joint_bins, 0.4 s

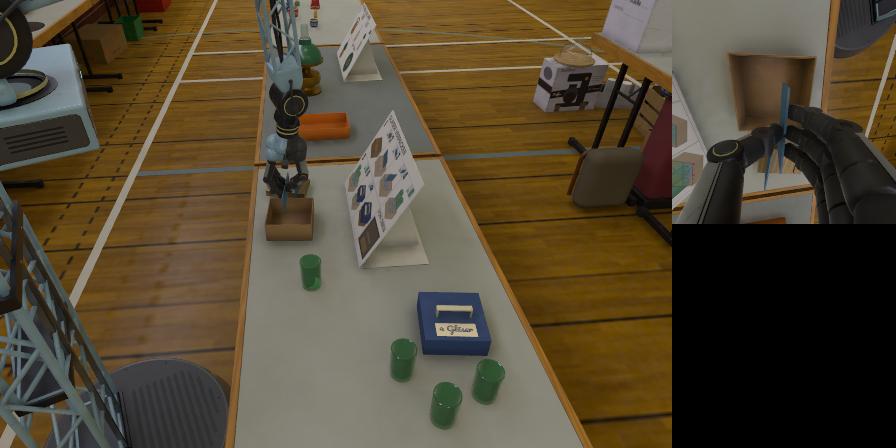R joints -11 66 4 106 16 11 -154, 597 178 130, -7 11 -99, -87 47 12, 0, tips 0 -13 175, 30 10 178, 0 10 178, -30 9 178. Torso joints 813. Base. Camera 208 -919 893, 35 70 -62, 89 -46 -1

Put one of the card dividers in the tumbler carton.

144 127 135 134 94 123 145 0 128 128 128 128 128 128 128 128 128 128 128 128 127 128 128 128
